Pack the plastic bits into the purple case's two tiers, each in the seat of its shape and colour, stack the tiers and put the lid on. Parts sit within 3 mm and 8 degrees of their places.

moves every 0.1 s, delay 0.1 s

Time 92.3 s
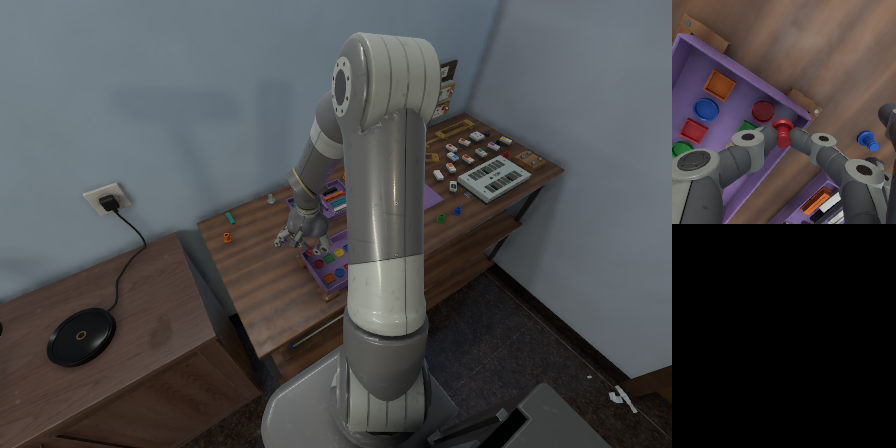C550 R482690386496600503410495544008t500482675i530595676m500513677r470594677e513541335

R506510498500502500500
hold
hold
hold
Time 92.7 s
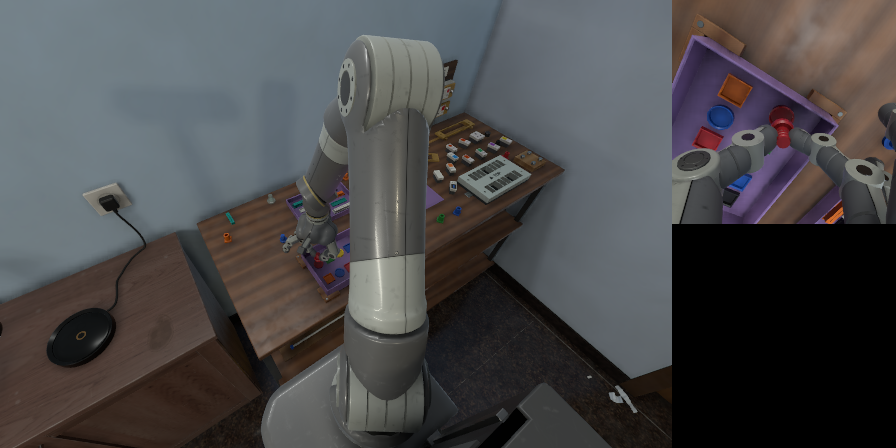C550 R485693385496600502411495546008t500482675i530595676m500513677r470594677e513541336

R500508501
R500516500
R500518500500500501500
R500514501501500501500
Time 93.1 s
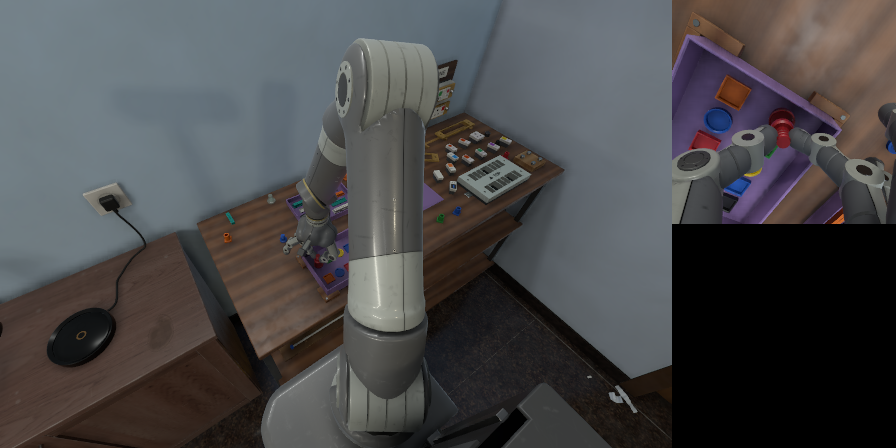C550 R484698385496600502411495546008t500482675i530595676m500513677r470594677e512545340

R501509500
R500505499
R500503500
R500502500t500507498m500490496
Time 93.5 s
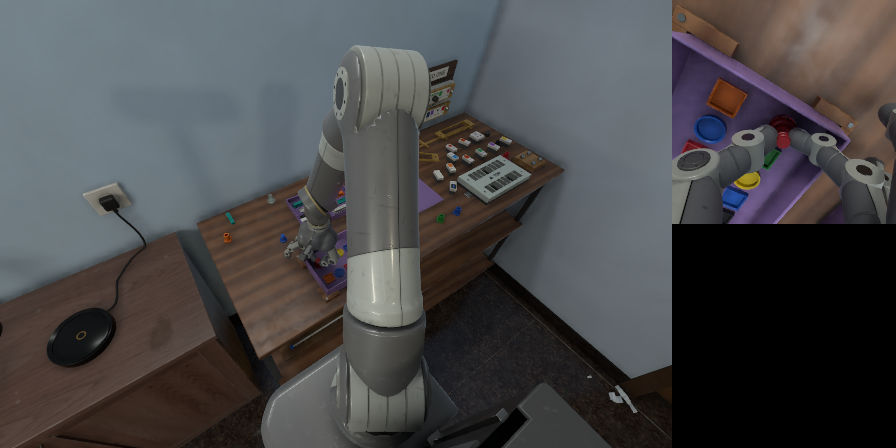C550 R485702385495600503411494546008t500482675i530595676m500513677r470594677e512546342

Rt500502499m500497499
R500499500t500499500m500501500
Rt500498500m500502500
Rt500497500m500503500
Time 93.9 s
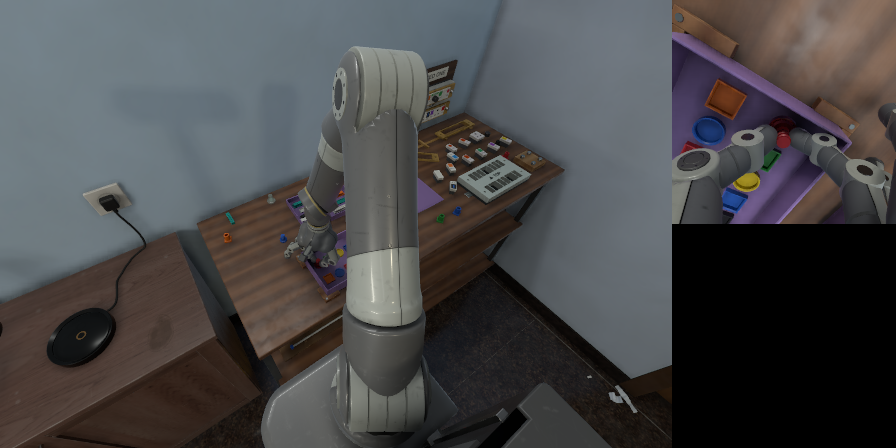C550 R485702385495600503411494546010t500481675i530595676m500515678r470594677e512546342

Rt500497500
hold
R500499500t500499500i500513493m500503500r500514493
R500494500i500517491r500517491
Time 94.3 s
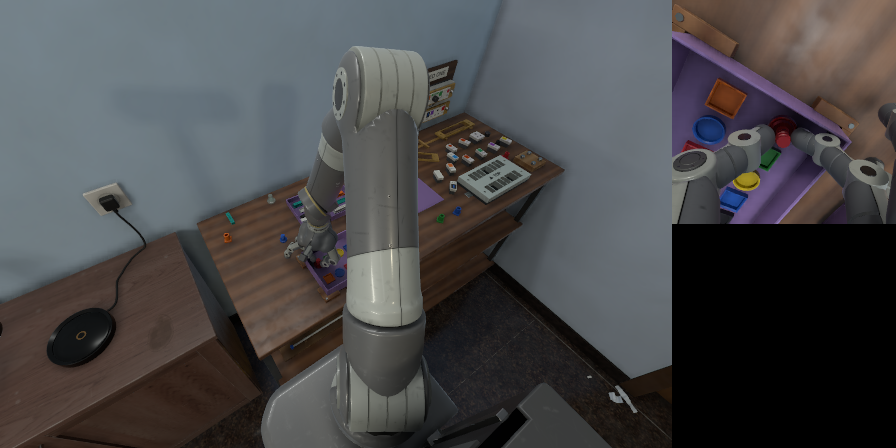C550 R485702385495600503411494546016t500479675i530595676m500517678r470595677e512546342

R499489500i500517490r500517490
R496483503500499500500i500515489r500514490
R491479507500498500500t500498500i500513490m500502500r500512491
R482481515500498500500r500511491
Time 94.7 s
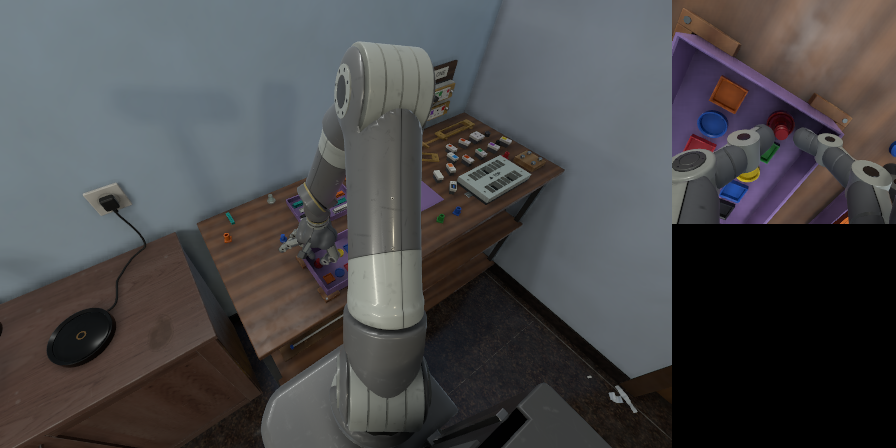C550 R483696386495600503411494545018t500478675i530615664m500519678r470615665e512543338

R473486522499497500500r500508494e495505506
R468492526499496500500i500503497e491511513
R467497528500497500500e487514516
R465499527500497500500r500501499e484516517
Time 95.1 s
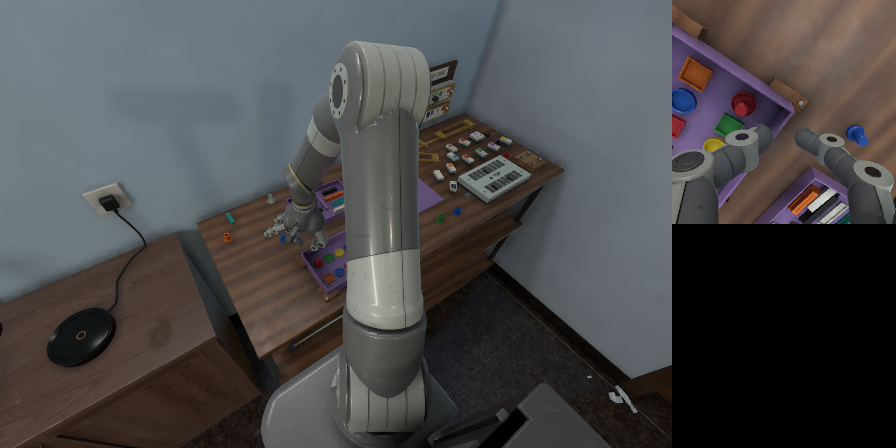C550 R472691396495600502409495541021t500477675i530623658m500521678r470624657e508547342

R466501527500496500500e484518517
R470504525501497500500i500501500e485518516
R474506521501497500500
R482508515
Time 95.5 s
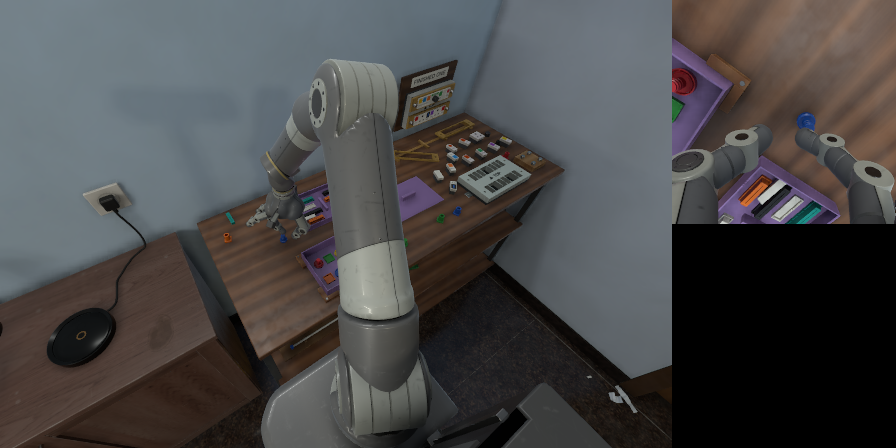C550 R458692407496600502407495537021t500477675i530625656m500521678r470625657e502555350

R489509509500499500500
R495506504
hold
hold
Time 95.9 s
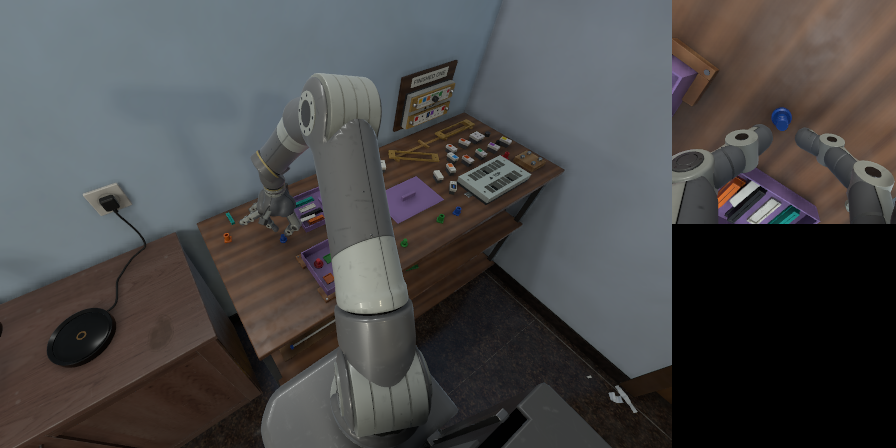C550 R453695411496600501406496535021t500477675i530625657m500521678r470625657e500558352

hold
hold
R500507500
R500514500
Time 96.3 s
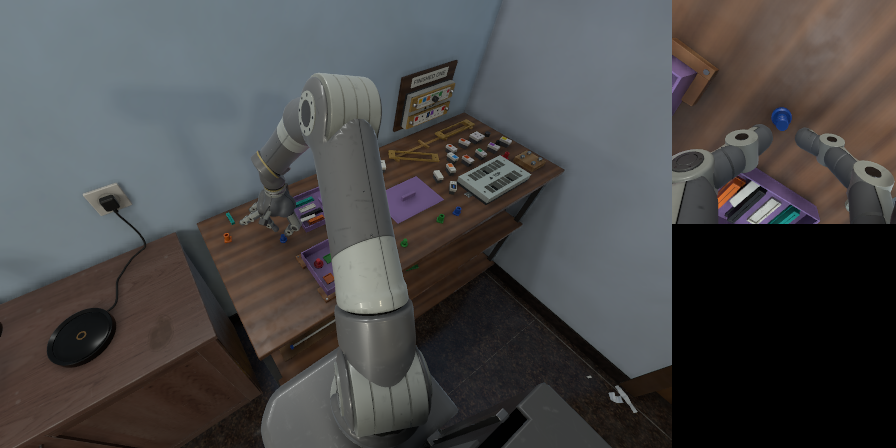C550 R453695411495600502406495535021t500477675i530625657m500521678r470625657e499559353

R500516500
R500513500
R500509500501499500500
R500507500t500503500m500496500
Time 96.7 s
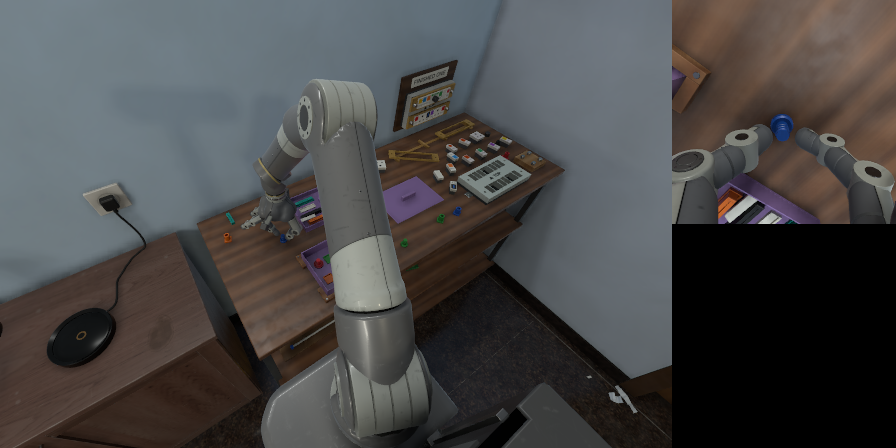C550 R453701411496600502406495535021t500477675i530625657m500521678r470625657e498562355

R500504500t500504500
R500502500m500495500
Rt500504500m500495500
Rt500504500m500495500
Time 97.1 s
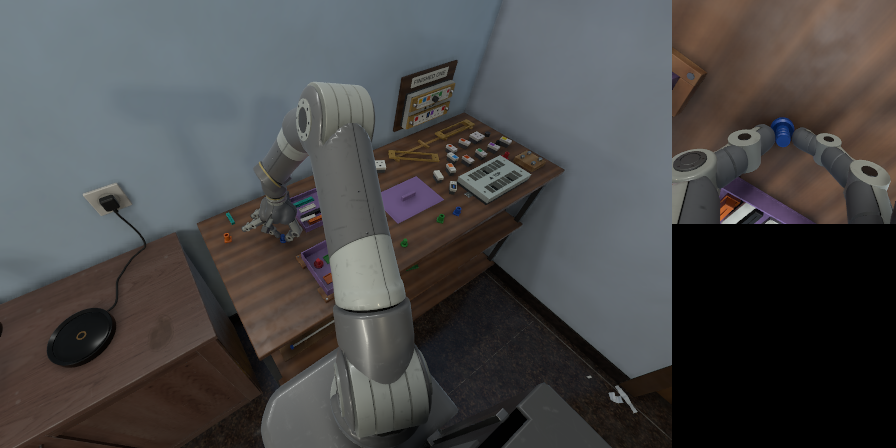C550 R453703411496600502406495534014t500480675i530625657m500517678r470625657e498563355

Rt500504500m500495500
Rt500501500m500498499
Rt500504499i500498502m500493497r500497503
Rt500507497i500494505m500488494r500493506
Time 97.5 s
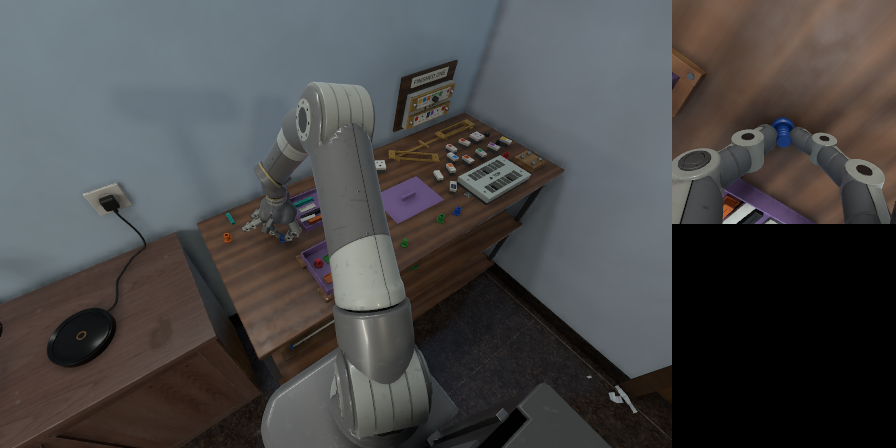C550 R453703411496600502406495534010t500482676i530625657m500515678r470625657e498563355

Rt500508496i500491508m500486494
Rt500509496i500491507m500486494r500492506
R500499500i500492506r500492506
R500496500i500492506r500492506
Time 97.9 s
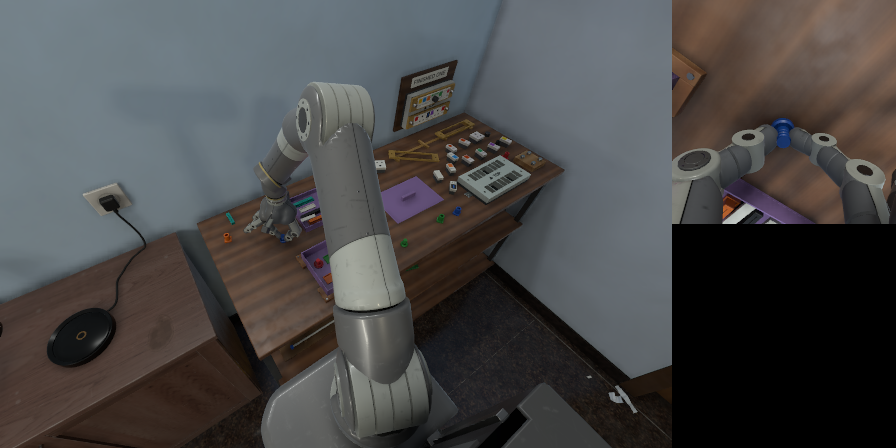C550 R453703411496600502406495534008t500483675i530616665m500514677r470617664e498562355

R500492500i500492505r500492505
R502485499500497500500i500492505r500492505
R505479497500493500500r500492505
R514476491500489500500i500493504r500492505
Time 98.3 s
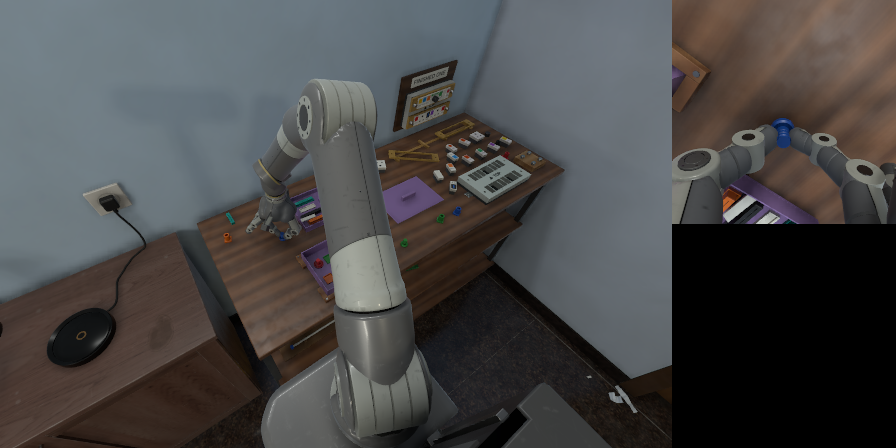C550 R454698411495600502405495531008t500483675i530606671m500514677r470607670e500559352

R522477484499486500500r500492504
R531482478499484500500
R536487475499482500500i500496502
R538492474499481500500r500496502
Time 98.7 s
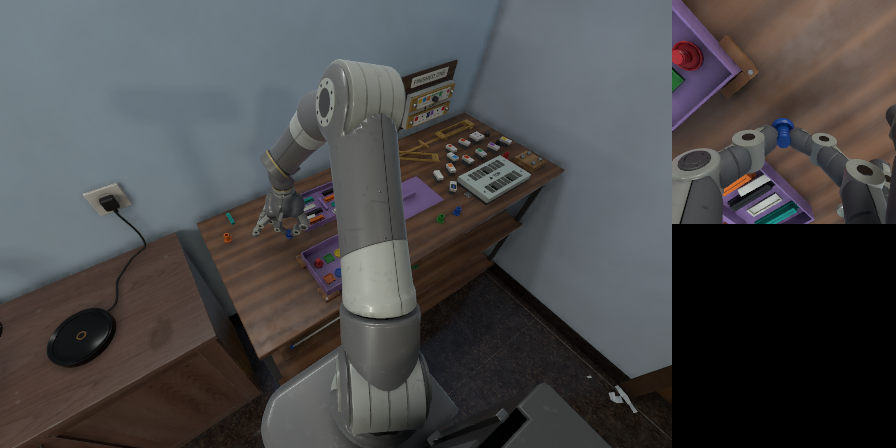C550 R465689403495600501401495509008t500483675i530601674m500514677r470598675e511549345

R539496474500481500500
R539499473500481500500
R539500473499482499500i500498501m500486495
R539502473499482499500
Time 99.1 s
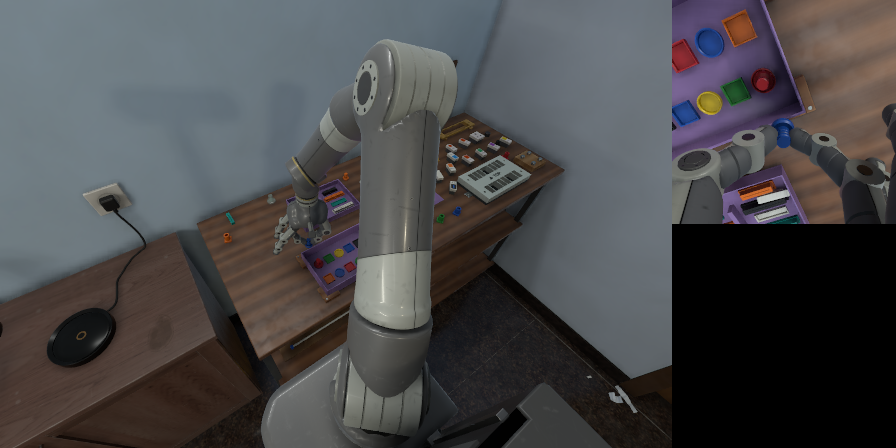C550 R482687391495600500402495480008t500483675i530599675m500514677r470595676e522543337

R538504474499482500500
R534506476499484500500
R528508480500486499500
R518511487500489499500
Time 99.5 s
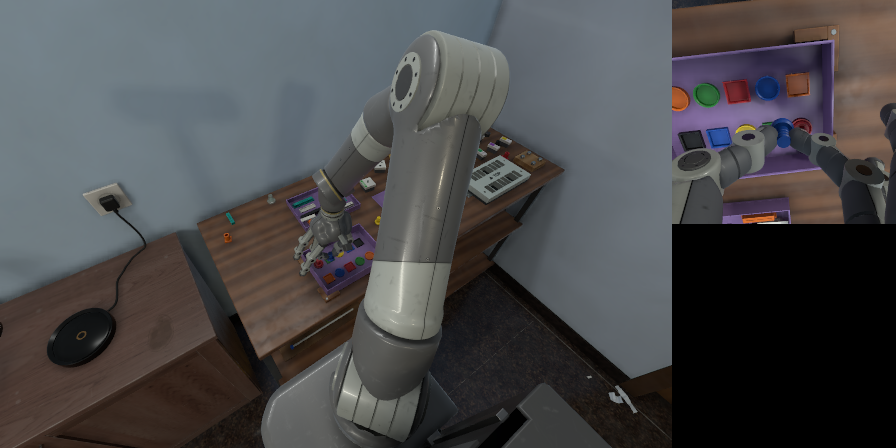C550 R497690380495600498411495455008t500483675i530597676m500513678r470595677e530540332

R511512493500492500500
R505508497499496500500
hold
hold
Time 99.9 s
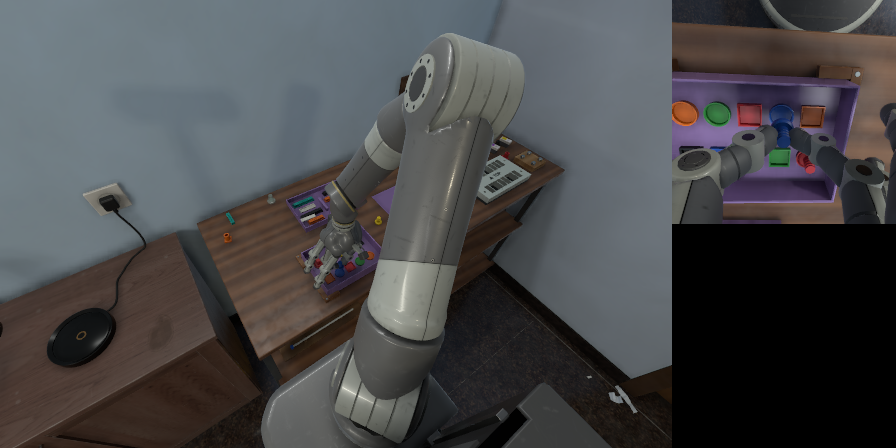C550 R501693377496600497416495446008t500483675i530597676m500513678r470595677e532541333

R500500500
hold
hold
R500509500499500501500
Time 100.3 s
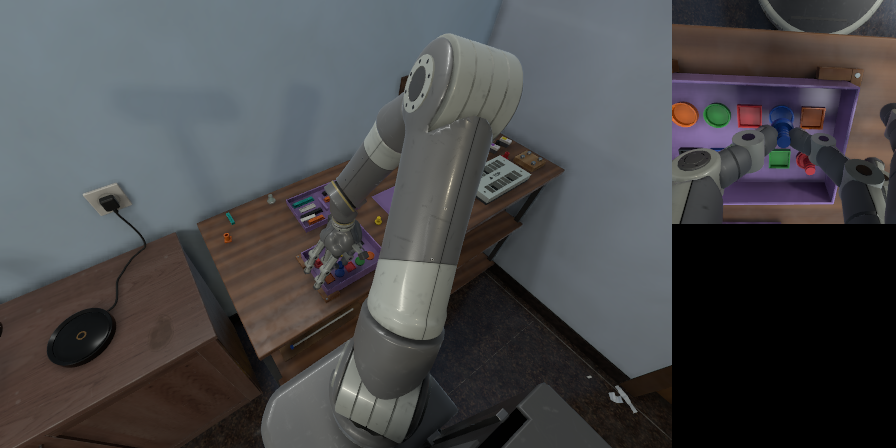C550 R502693377496600497416495446008t500483675i530597676m500513678r470595677e532541333

R501517501498500503500
R501517501
R501513500
R499509499
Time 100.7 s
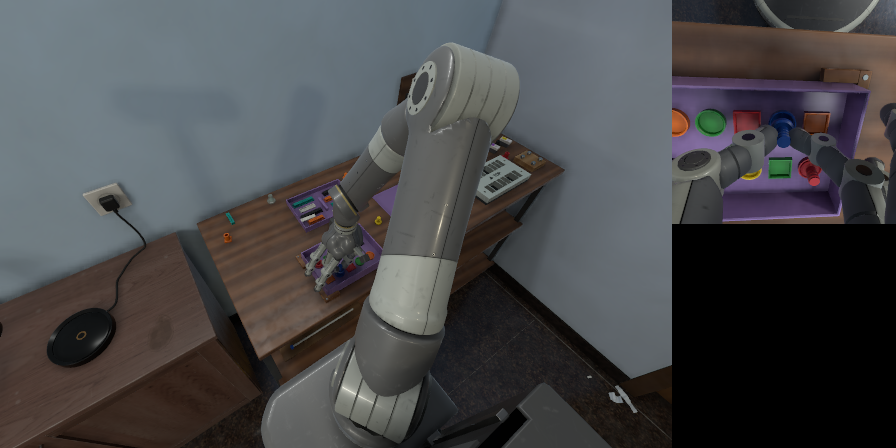C550 R502700377493600495416492446008t500483675i530597676m500513678r470595677e534546338

R499506500t500506498m500490496
R500503500t500502499m500496499
R500502500t500499500m500501500
R500500500t500498500m500502500
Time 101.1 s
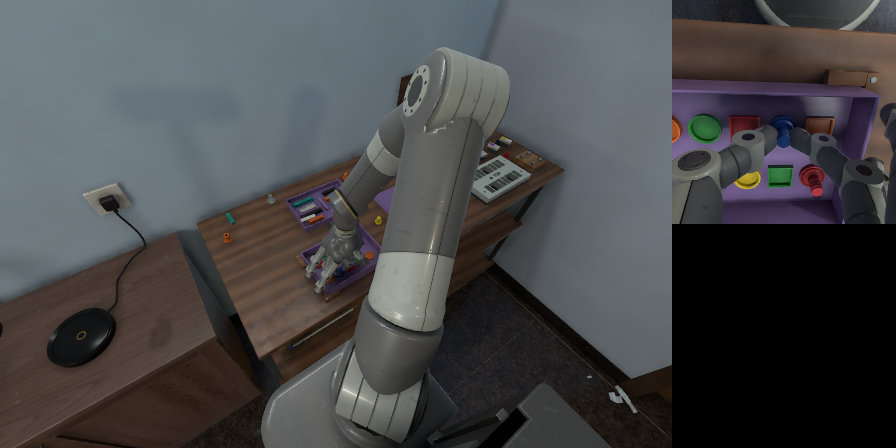C550 R502702377493600495416492447009t500482675i530597676m500514678r470595677e534547340

Rt500497500m500503500
Rt500497500
Rm500502500
Rt500499500i500512493m500503500r500514493
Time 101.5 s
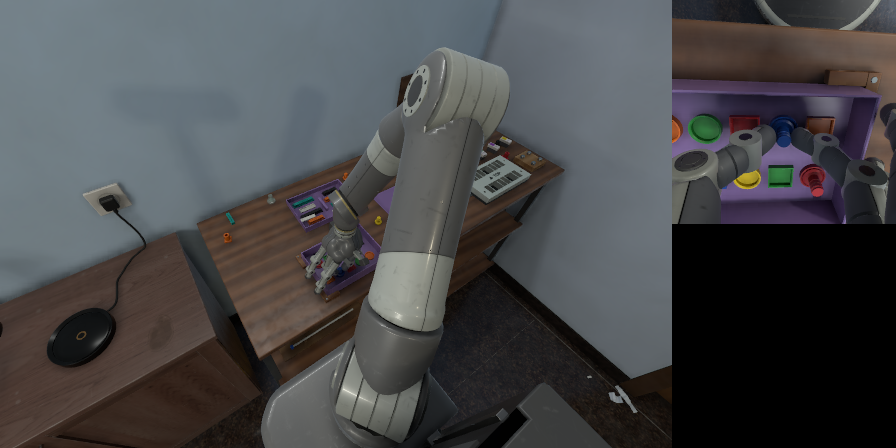C550 R502702377493600496416492446015t500479675i530597676m500517678r470595677e534547340

Ri500517490r500517491
R500499500i500516490r500517490
R500493500t500499500i500515489r500513491
R501487500500502500500i500512490r500511492
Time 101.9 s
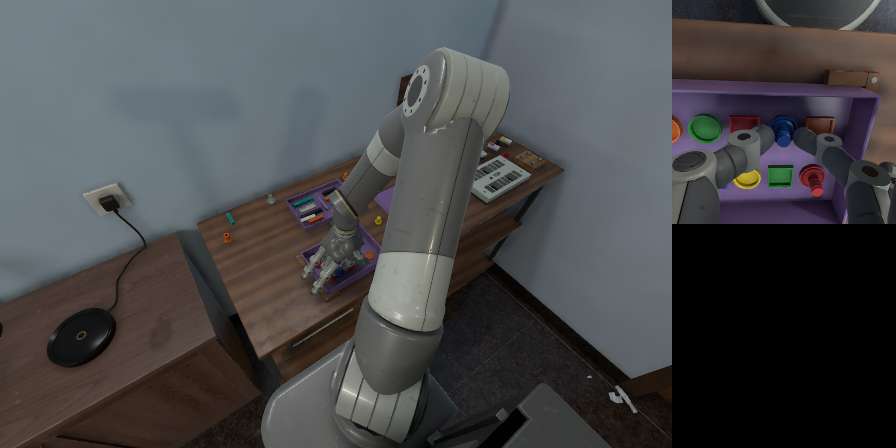C550 R502702377493600495416492446018t500479675i530613667m500519678r470611668e534546339

R504482501500507500500i500510492r500511491
R509480504500513500500t500498501m500502500r500508493
R518481509500518500500t500498500
R526484513500521500500
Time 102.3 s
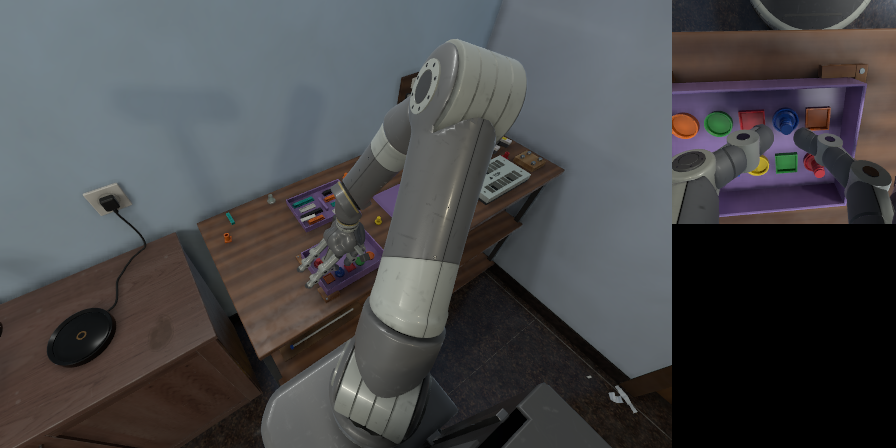C550 R505694378493600497409492459020t500477676i530624657m500520678r470623658e536542332

R532488517500523500500t500499500
R535492518500524499500
R536495519500524499500e511502498
R536498519500524499500
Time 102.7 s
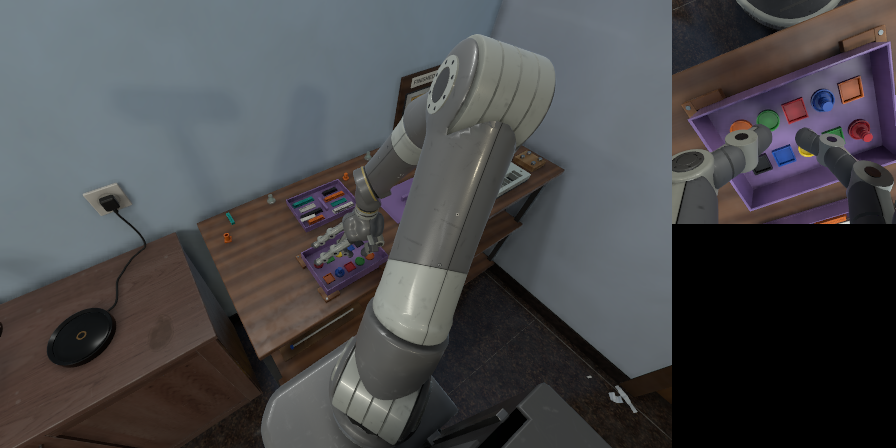C550 R519689386493600500400493493022t500476676i530624657m500521678r470624657e540541329

R536499518500524499500
R535500518500524499500
R535500519500524499500
R536501519500524499500
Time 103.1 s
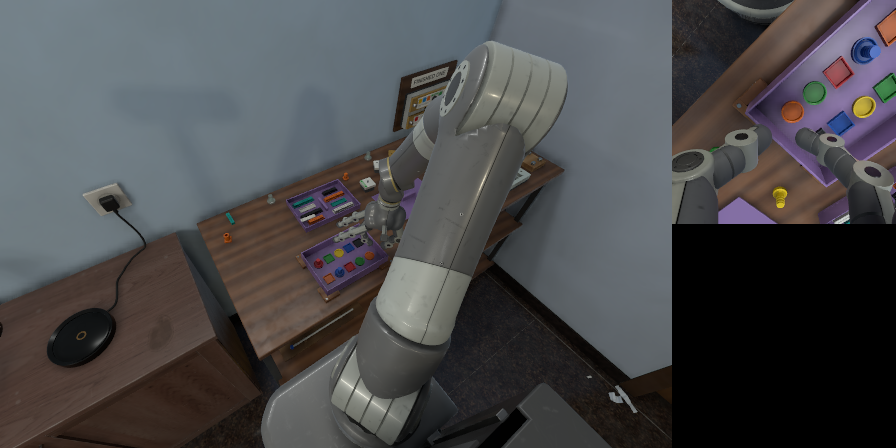C550 R535688394494600502405494530022t500476676i530624657m500521678r470624657e544543331

R536503519500524499500
R535504518500524499500
R531506516501521499500
R526509513501518499500
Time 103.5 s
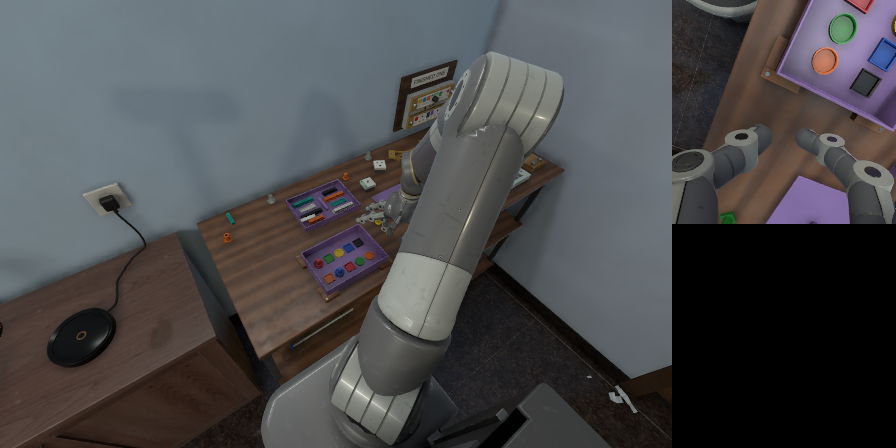C550 R551690402495600503422495563022t500476676i530624657m500521678r470624657e547548335

R517511508500514500500
R509511505500510500500
R503507502500505499500
hold
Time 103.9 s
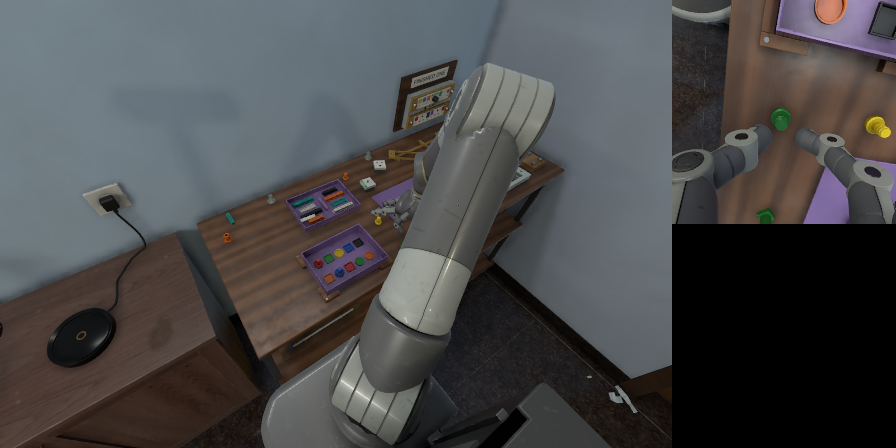C550 R557695405496600504436495577022t500476676i530624657m500521678r470624657e548551338

R500500500
hold
R500501500
R500507499
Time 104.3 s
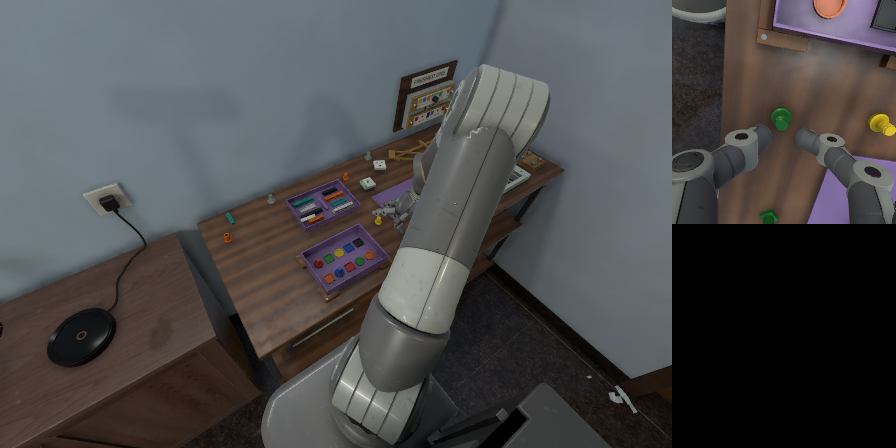C550 R557695405497600504436495577022t500476676i530624657m500521678r470624657e548551339

R500513499
R500516500
R500514501
R500510500
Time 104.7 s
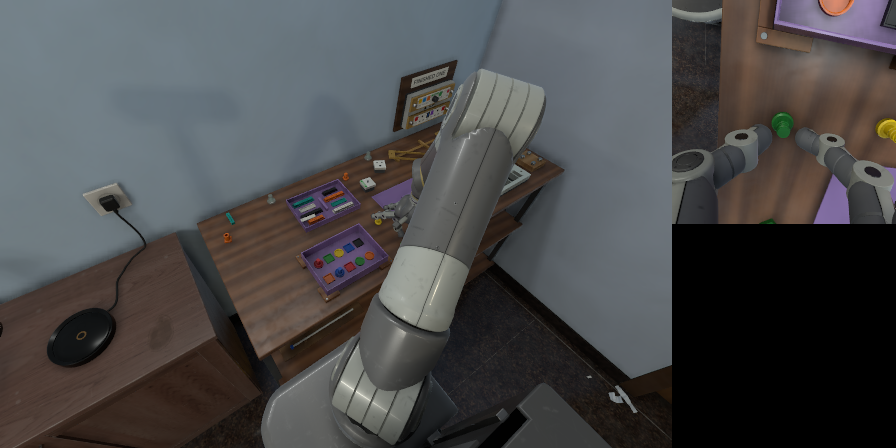C550 R557700405497600504436495577022t500476676i530624657m500521678r470624657e549555342

R500506500501500500500t500504500m500495500
R500503500t500505500
Rm500495500
Rt500505500m500494500
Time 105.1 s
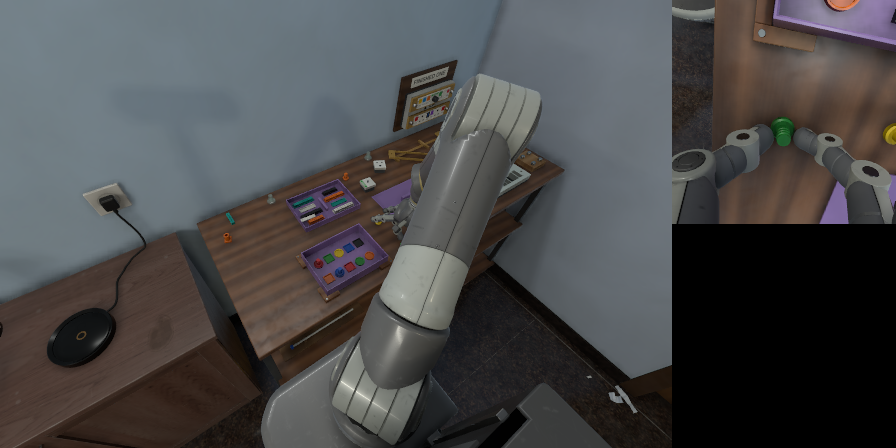C550 R557703405497600504436495577015t500479676i530624657m500518678r470624657e549556342

R500500500t500505500m500494500
Rt500505500m500494500
Rt500502499m500496498r500499501
Rt500505497i500495504m500490495r500495505
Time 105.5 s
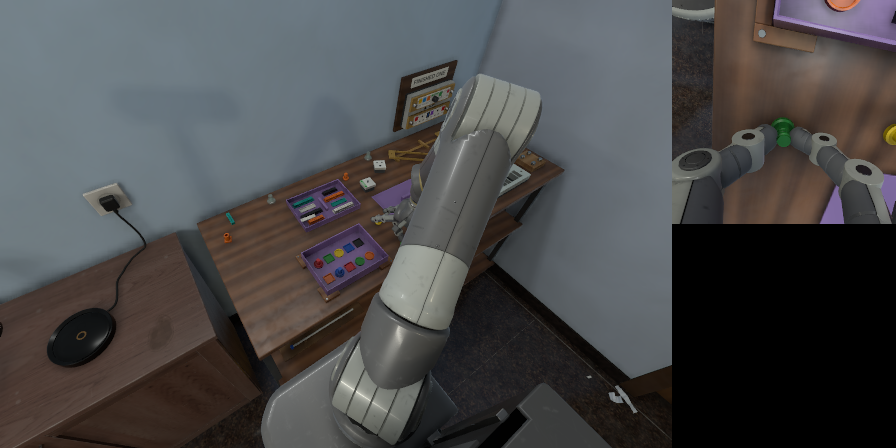C550 R558703405497600504436495577009t500482676i530624657m500515679r470624657e549556342

Rt500508496i500493506m500485493r500493506
Rt500509496i500493506r500493506
Rt500510497i500492506r500492506
Ri500492506r500492506
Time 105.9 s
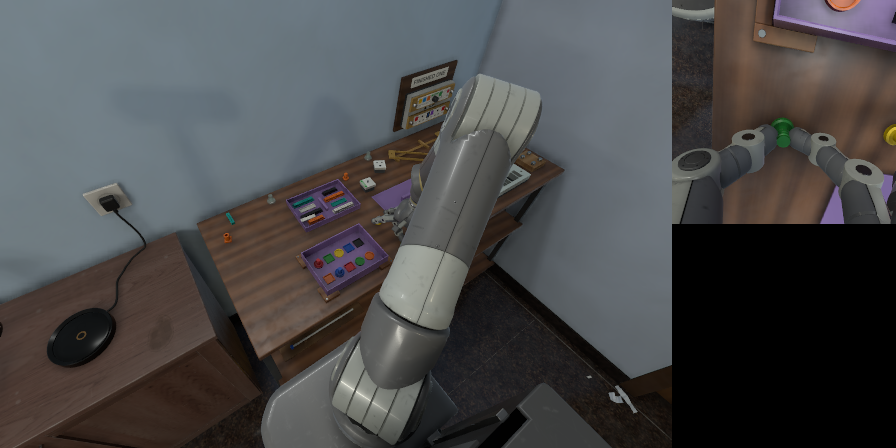C550 R557703405497600504436495577008t500483675i530618663m500513678r470618663e549556342

R500497500t500509497i500492506m500485494r500492506
R499492500i500492505r500492505
R498486499500497500500i500492505r500492505
R496481498500492500500i500493504
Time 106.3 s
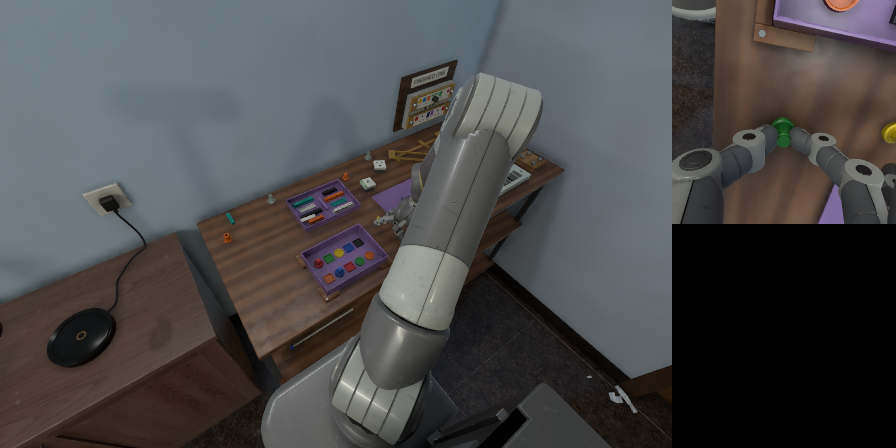C550 R557701405497600504435495576008t500483676i530608670m500514678r470608670e549554341

R488478494500487500500i500492504r500494503
R480478490499483500500
R471483487499480500500i500494503r500495502
R465489484500479500500i500494503r500495502
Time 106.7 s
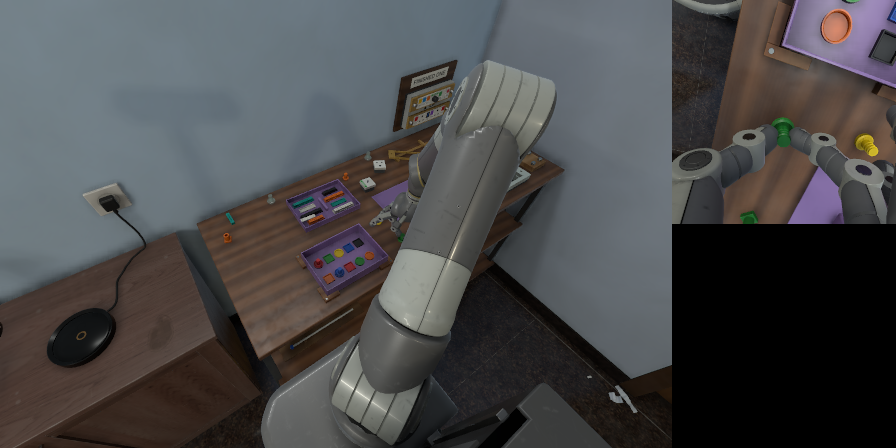C550 R551691402496600503420495560008t500483676i530600674m500514678r470601674e546547335

R462495482500478500500r500495502
R462498483499478500500
R462500483499478500500
R463502483499478500500
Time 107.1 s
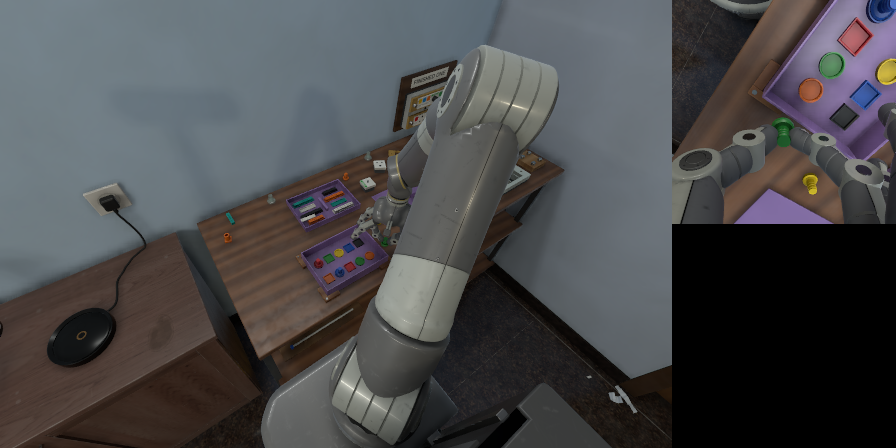C550 R534689395496600502405495530008t500483676i530595676m500514678r470596675e541543332

R466503485500480500500
R471505487500483500500
R480509490500487500500
R489510495500491501500
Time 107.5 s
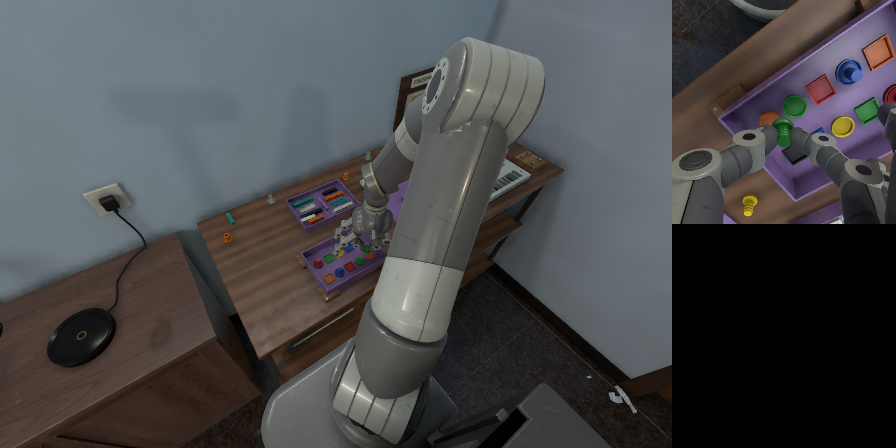C550 R520691388496600501400496502008t500483676i530595677m500514678r470596676e537542332

R495507498499495501500
hold
R500500500500500500500
hold
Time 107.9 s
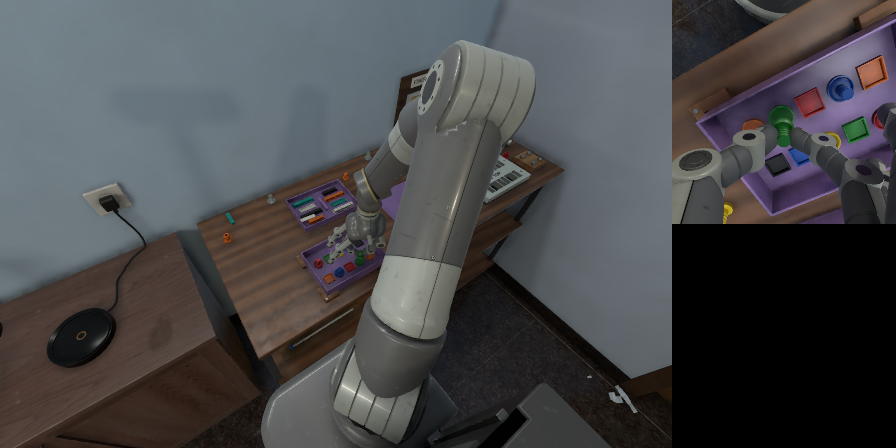C550 R518694388495600500400495495008t500483676i530595677m500514678r470596676e537543334

R500501500
R500508500499500501500
R501515501499500502500
R501517501
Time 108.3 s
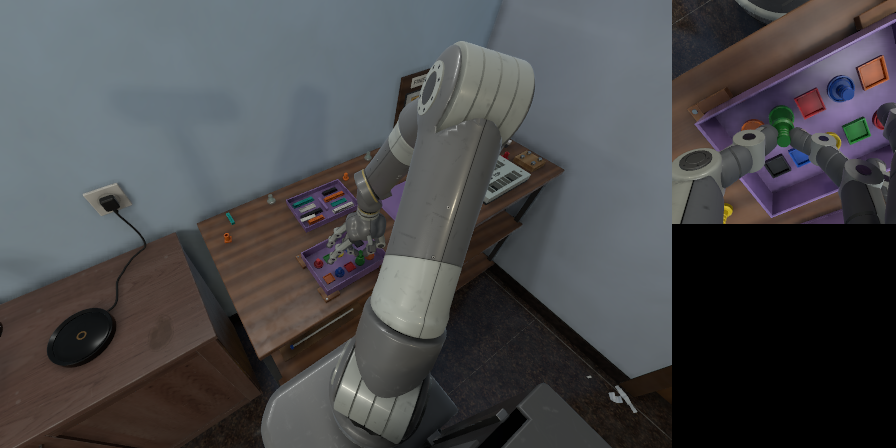C550 R518696388495600499400495495008t500483676i530595677m500514678r470596676e539546336

R500514500
R500509499
R500506500t500507497m500489495
Rt500502499m500496499
